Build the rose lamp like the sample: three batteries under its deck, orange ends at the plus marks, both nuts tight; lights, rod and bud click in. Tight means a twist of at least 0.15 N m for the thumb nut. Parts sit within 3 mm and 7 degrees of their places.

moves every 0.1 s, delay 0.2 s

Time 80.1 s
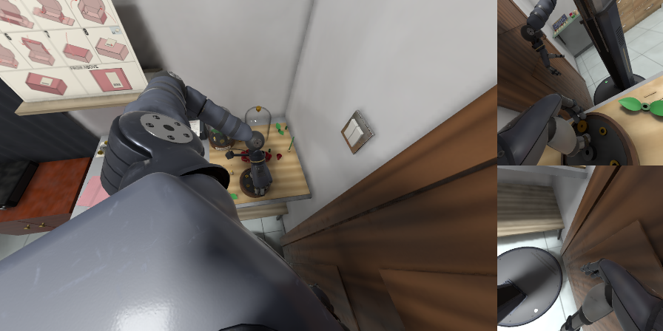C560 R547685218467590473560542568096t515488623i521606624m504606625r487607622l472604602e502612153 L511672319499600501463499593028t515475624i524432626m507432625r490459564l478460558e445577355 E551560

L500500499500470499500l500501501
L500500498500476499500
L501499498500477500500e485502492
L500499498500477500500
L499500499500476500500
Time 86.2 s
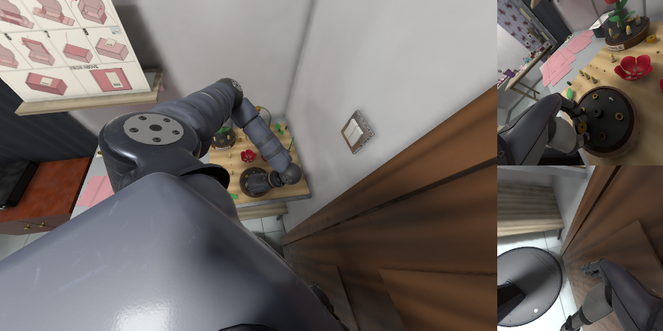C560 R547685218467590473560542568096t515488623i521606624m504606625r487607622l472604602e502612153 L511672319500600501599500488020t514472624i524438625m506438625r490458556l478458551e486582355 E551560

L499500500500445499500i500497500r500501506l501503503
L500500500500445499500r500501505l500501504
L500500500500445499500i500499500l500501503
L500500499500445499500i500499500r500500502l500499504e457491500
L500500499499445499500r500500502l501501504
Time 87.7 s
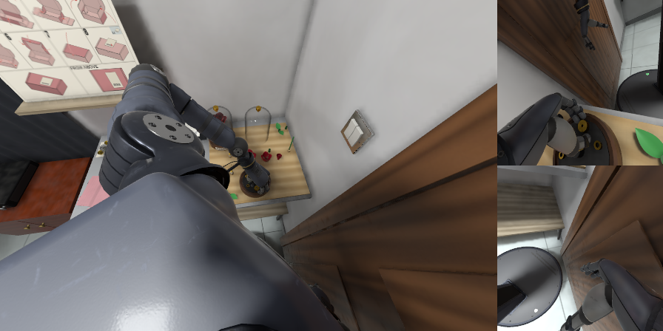C560 R547685218467590473560542568096t515488623i521606624m504606625r487607622l472604602e502612153 L510672319499600501418499557028t515475624i524432625m506432625r490459565l479461559e435571353 E551560

L501499500500476500500
L500500501500475500500
L500500501501475499500
L501500500501471500500
L501500500500461500500e483529472
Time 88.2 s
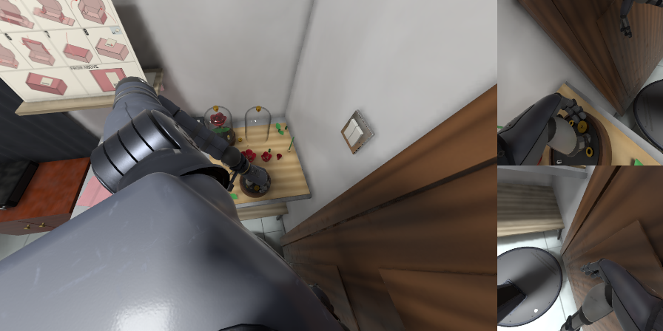C560 R547685218467590473560542568096t515488623i521606624m504606625r487607622l472604602e502612153 L510672319499600500401499516028t515475624i524432625m506432625r490459565l479461559e426577346 E551560

L501500500501451499500
L500501500501446499500
L500501500501451500500e500547456
L499501499500472501500
hold
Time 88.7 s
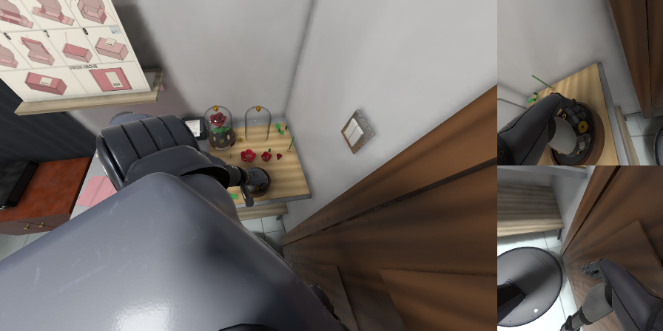C560 R547684218467590473560542568096t515488623i521606624m504606625r487607622l472604602e502612153 L511672319500600500418500443028t515475624i524432625m506432625r490459565l479461559e418594328 E551560

L501501500500499500500
Lt500495500i500504500m500504500
hold
Li500504500m500505500
Lt500496500i500504500m500505500
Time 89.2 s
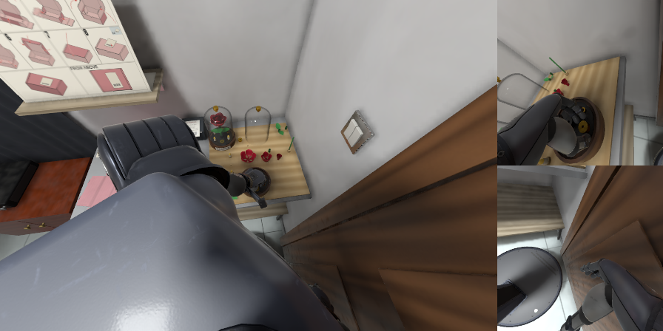C560 R547685218467590473560542568096t515488623i521606624m504606625r487607622l472604602e502612152 L511672319500600500435500424026t515474624i524433625m506433625r490459565l479461559e419601322 E551560

Lt500496500i500504500m500505500
Lt500501500i500504500m500502500
Lt500498500i499500500
Lt501493498i499501499m500502499r500500499l500500499
Lt501488497i499503499m500504498r500500497l501500497
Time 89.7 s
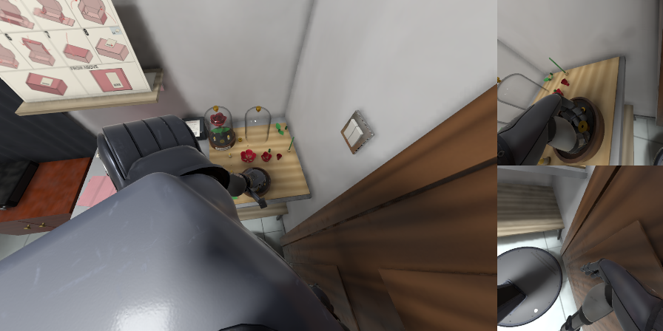C560 R547685218467590473560542568096t515488623i521606624m504606625r487607622l472604602e502612153 L511672319500600500435500424018t515470625i524438625m506439626r490459565l479461559e419601322 E551560

Lt501488496i499505498m500505497
L500500500500507500500i499506499m500506498r500500497
L501501500500528500500t501489497r500500497l501499497
L501501500500546500500
L500501499500553501500r500500497
L500502499499550501500r500499497l500500498
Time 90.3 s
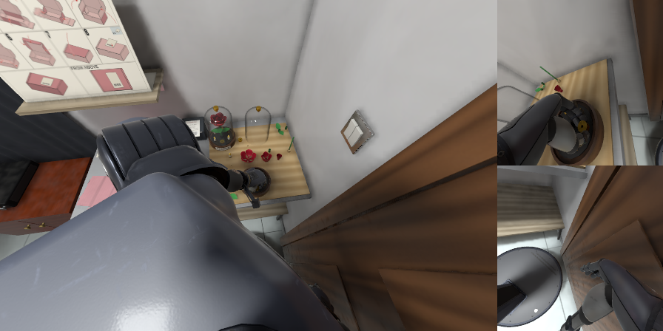C560 R547685218467590473560542568096t515488623i521606624m504606625r487607622l472604602e502612153 L511672319500600501416500445015t515469624i523439625m506439625r490459561l479461555e419596327 E551560

L500501499499539500500
L499501499499530500500
L499501499499526500500r500499498l500499499
L499501499499525500500
L499501499499524500500
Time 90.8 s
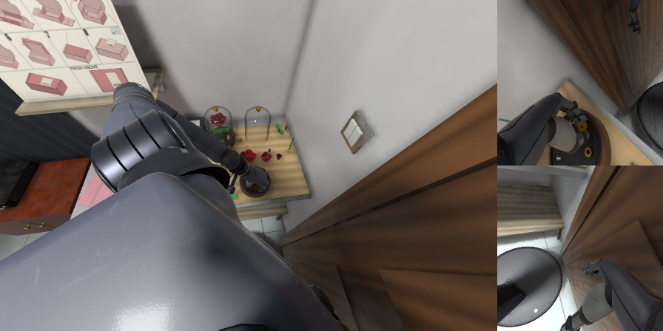C560 R547685218467590473560542568096t515488623i521606624m504606625r487607622l472604602e502612153 L511672319500600501402499518015t515469624i523439626m506440625r490459558l479460553e425578344 E551560

L499501499500523501500t500489497r499499499l500499499
L499501499500522501500e520492513
L499501499500523501500
L499501499500524501500
L499501500499532500500
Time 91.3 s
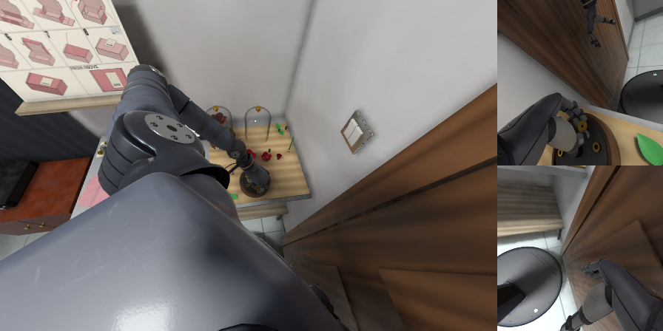C560 R547685218467590473560542568096t515488623i521606624m504606625r487607622l472604602e502612153 L511672320500600501418499558015t515468624i524438626m506439625r490457556l478459551e435572352 E551560

L499501499499543500500
L499501499499550501500e533512508
L499501499500554501500
L499501499500555501500
L499501499500555501500e546512504
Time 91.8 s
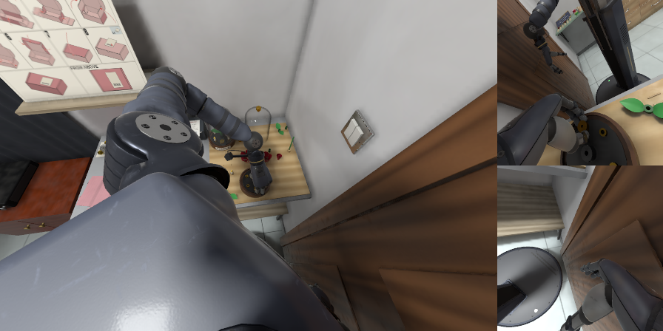C560 R547685218467590473560542568096t515488623i521606624m504606625r487607622l472604602e502612153 L511672319500600500479500598015t514468624i523438626m506439625r489457556l478458551e446575356 E551560

L499501500500555501500
L499501500500555501500
L499501500500555501500e544505498
L499501500501555501500
L499500500501555500500
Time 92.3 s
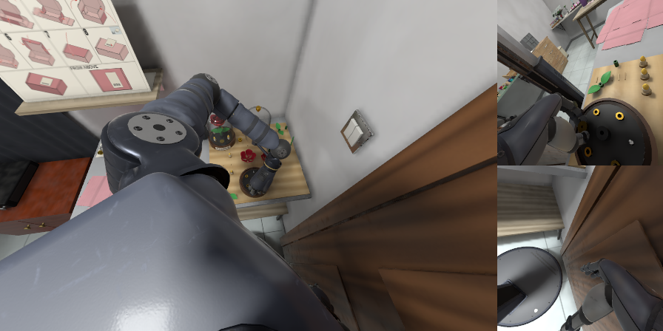C560 R547685218467590473560542568096t515488623i521606624m504606625r487607622l472604602e502612153 L511672319500600500573500568015t514469624i523439625m506440625r489457556l478458551e469581358 E551560

L500500500500554500500e533499495
L500501500500540501500
L500500501500518501500
L500500501500504500500
hold
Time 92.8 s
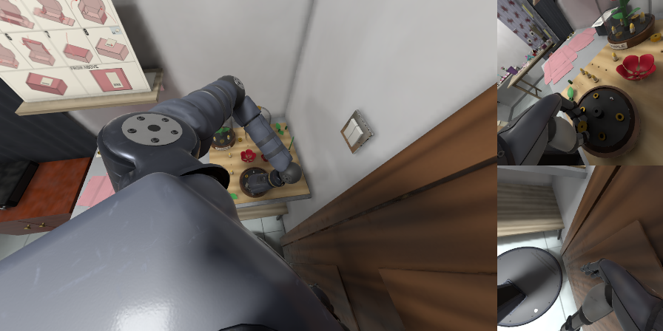C560 R547685218467590473560542568096t515488623i521606624m504606625r487607622l472604602e502612153 L511672319500600500599500487015t514469624i523439625m506440625r489457556l478458551e487581356 E551560

Li500504498
Lt501495499i500502499m500502499
L499499500t500501500i500499500m500499500
Lt500502500i499498500m500498500
Lt500502500i499497500m500497500
